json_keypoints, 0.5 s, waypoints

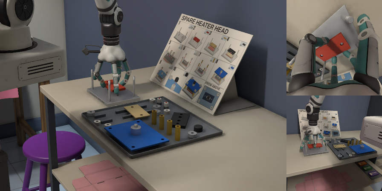R 563 210 51, 0 0 -100, 98 -20 0, 56, tips 0 -36 146, 89 -29 145, 21 29 146, -21 29 146, -90 -29 145. Base. Camera -484 -1125 645, 63 69 -36, 74 -67 1
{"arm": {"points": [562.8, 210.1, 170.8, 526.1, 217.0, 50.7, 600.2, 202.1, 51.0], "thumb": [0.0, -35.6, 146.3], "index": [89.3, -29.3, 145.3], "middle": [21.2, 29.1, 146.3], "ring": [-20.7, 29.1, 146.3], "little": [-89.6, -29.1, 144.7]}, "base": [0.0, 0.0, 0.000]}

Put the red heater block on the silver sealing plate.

{"arm": {"points": [562.8, 210.0, 147.7, 533.4, 215.3, 27.6, 592.9, 203.4, 27.8], "thumb": [0.0, -22.1, 141.2], "index": [89.1, -29.4, 145.4], "middle": [16.9, 17.3, 142.3], "ring": [-17.7, 17.1, 142.3], "little": [-89.3, -29.1, 144.8]}, "base": [0.0, 0.1, 0.000]}
